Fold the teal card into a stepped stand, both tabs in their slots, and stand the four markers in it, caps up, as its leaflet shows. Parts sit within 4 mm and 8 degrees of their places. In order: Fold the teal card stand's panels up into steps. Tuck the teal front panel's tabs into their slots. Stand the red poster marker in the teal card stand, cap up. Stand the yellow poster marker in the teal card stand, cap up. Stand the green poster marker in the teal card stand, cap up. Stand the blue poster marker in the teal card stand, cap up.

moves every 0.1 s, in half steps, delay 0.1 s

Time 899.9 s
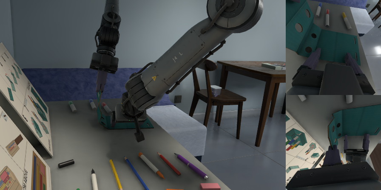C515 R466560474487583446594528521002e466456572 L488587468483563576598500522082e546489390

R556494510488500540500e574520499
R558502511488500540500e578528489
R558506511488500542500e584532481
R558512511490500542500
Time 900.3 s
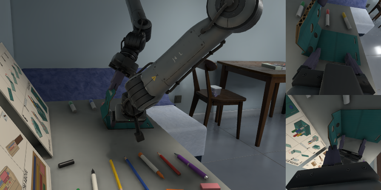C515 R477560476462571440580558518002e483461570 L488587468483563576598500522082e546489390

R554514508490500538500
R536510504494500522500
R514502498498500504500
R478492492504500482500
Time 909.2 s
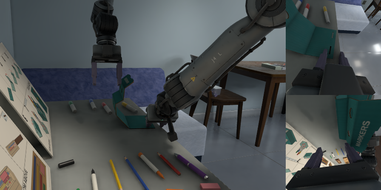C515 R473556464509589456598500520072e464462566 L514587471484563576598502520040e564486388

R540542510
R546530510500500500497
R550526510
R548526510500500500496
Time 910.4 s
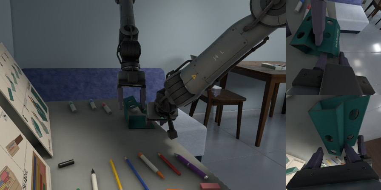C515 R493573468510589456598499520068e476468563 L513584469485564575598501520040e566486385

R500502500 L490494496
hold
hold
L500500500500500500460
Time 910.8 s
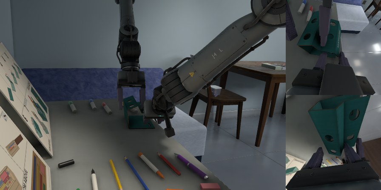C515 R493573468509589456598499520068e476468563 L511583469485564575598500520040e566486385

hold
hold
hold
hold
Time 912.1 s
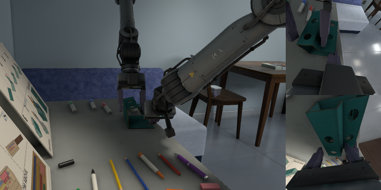C515 R493576468510589456598499520068e477469561 L512583468485565575598500520002e565486385

R502512500500500500500 L494498502
R506508500
R510506500 L492496502
R508506500 L498496502
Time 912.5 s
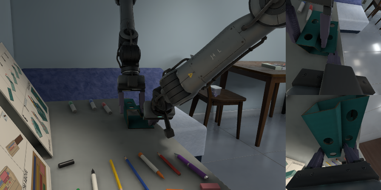C515 R494577468510589456598498520049e477470561 L510584468485565575598500520002e565486385

R506508500498500502494
R506508500 L498496502
hold
hold
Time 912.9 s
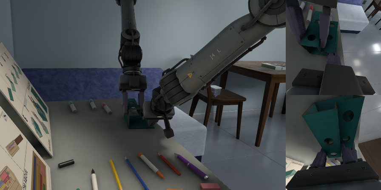C515 R495577468510589455598499520046e478470561 L511584468485565575598500520002e565486385

R502506500 L498496502
L498498502
L498502502
L500504502
L500506502
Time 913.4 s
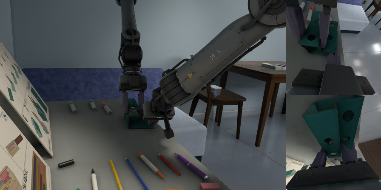C515 R495577468509589455598500520046e478470561 L511584468485564575598500520002e564486385

R502504500 L500506502
L498506502
L498506502
L500504502
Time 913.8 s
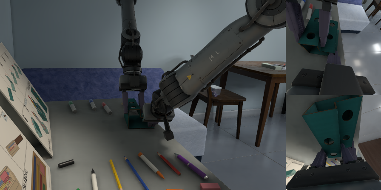C515 R495577468509589455598500520046e478470561 L511586468485564575598500520002e563486386

L500506500
hold
hold
hold
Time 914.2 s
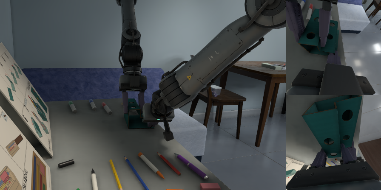C515 R495577468509589455598500520046e478470561 L511586468484564575598501520002e563486386

R502502500 L500504500
R502500500500502500512 L500502500500500498516
hold
R500500500500500498500 L500502500500500500500
hold
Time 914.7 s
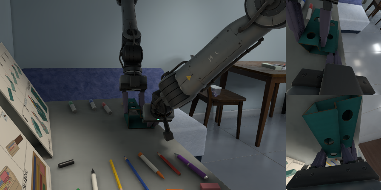C515 R495577468509589455598500519048e478470561 L510586469485564575598501520018e563486386

hold
hold
R500494498 L502498496
R500474498 L504486480
R500448502500500500478 L508470462500500500540
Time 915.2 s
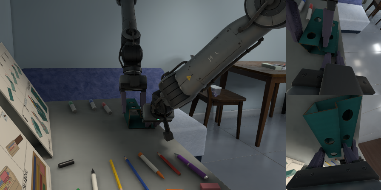C515 R495576468509589455598500520058e477469562 L511585468485564575598501520018e564486384

R492426514 L516444448500500500540
R482420530502498500500 L522418448500498498540
R463452560504494500500 L524400458498494498540
R447492590504492502500 L524394472494486496540
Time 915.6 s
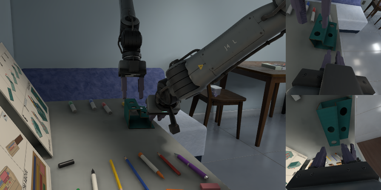C515 R492561473510589456598500521036e471458572 L514571457484565574598500521028e577478372

R437514603504490502500 L522396492488472490540e590442485
R437520605504490500500 L522402512482456484540
R435522605504490502500 L520414526480446480530
R437522603504490502500 L516426530478444480500
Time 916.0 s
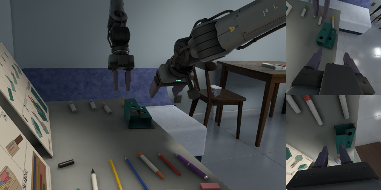C515 R479563495512591460596500528036e460445578 L519549456474575561589495544085e597465373

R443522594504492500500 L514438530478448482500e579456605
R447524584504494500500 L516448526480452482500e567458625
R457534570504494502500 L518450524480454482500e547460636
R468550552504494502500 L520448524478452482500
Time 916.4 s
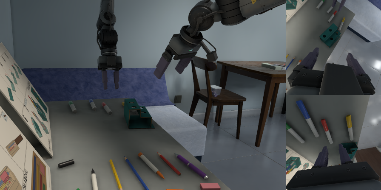C515 R467569515513592463594500533036e455439579 L522536462466586538566493575094e611456397

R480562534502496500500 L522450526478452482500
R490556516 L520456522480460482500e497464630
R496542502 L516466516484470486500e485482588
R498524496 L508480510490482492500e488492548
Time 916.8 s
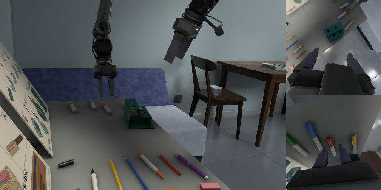C515 R463581522514592464593500536036e458447576 L526525467469594515538498592094e613449422

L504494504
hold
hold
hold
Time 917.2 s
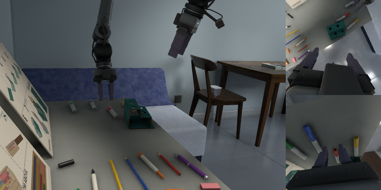C515 R463583521514592464593500536036e458448575 L527524467470595510533500594094e612449424

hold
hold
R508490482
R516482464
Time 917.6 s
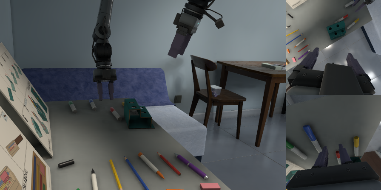C515 R463582521514593465593500536036e458448575 L527524467470595510533500594094e612449425

R524490446500498500500 L500500500
R531500438
R526510446
R516514464
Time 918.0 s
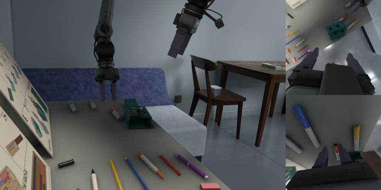C515 R469581509514592465593500536036e461452573 L527524467470595510533500594094e612449425

R506510484
R502502496
hold
hold
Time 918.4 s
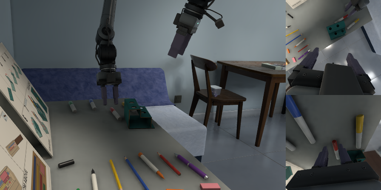C515 R470582506514593465593500536036e461454572 L527524468470595510533500594094e612449425

R512510488
R520522478e508526484
R518528480
R506526490500500502464
